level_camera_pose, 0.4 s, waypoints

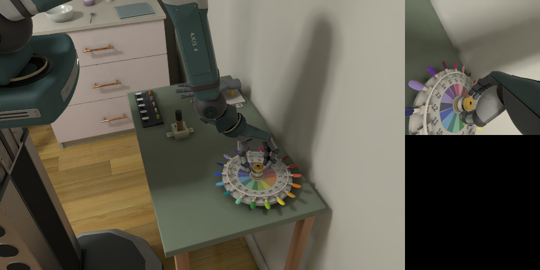R 134 649 646, 13 94 -30, 92 0 40, 40, tips 15 19 124, 21 74 126, 4 75 125. Base. Camera 1517, -1 64 77, 100 2 0
R533662412513594470592500540040t500500500i500500500m500500500 B500500500

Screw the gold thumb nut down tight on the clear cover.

R534662412513595470592500540030t500504500i500493500m500495500
